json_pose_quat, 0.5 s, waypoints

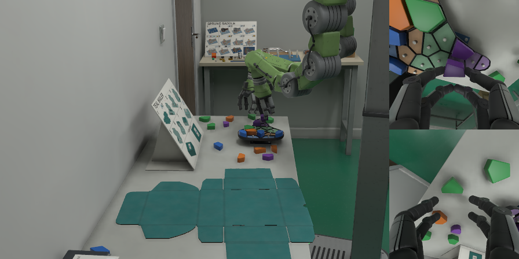R 490 -310 57, 12 18 -98, -81 58 1, 57, tips 18 -37 147, 18 36 147, -18 36 147, -18 -37 147. L 355 -145 96, -20 -11 -97, 54 -84 -1, 34, tips 18 25 146, 18 -25 146, -18 -7 142, -18 7 141. Base. Camera -133 1894 769, 36 -87 -34, -93 -37 -3
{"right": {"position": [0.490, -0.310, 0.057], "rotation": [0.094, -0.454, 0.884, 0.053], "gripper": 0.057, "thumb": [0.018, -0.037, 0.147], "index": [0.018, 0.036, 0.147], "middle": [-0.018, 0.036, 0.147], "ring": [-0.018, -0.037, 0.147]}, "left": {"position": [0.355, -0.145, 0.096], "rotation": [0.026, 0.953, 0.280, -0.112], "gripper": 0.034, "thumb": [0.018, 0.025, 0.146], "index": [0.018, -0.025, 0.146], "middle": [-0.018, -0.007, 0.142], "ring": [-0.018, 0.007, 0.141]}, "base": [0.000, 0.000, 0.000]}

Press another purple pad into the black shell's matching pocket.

{"right": {"position": [0.488, -0.320, 0.051], "rotation": [0.104, -0.433, 0.894, 0.052], "middle": [-0.018, 0.037, 0.147]}, "left": {"position": [0.352, -0.153, 0.092], "rotation": [0.031, 0.958, 0.262, -0.112], "gripper": 0.019, "thumb": [0.018, 0.011, 0.142], "index": [0.019, -0.003, 0.139], "middle": [-0.018, -0.005, 0.141], "ring": [-0.018, 0.005, 0.141]}}
